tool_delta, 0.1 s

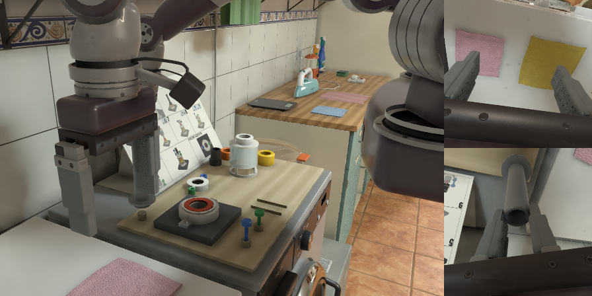R -181 275 795, -17 99 2, -8 1 -100, 30. L -113 208 387, 0 100 0, -46 0 -89, 94. Base. Camera 1339, 1 35 94, 100 -2 0

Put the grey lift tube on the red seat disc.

R523498473500500500470 L500500500500500500500 B500500500
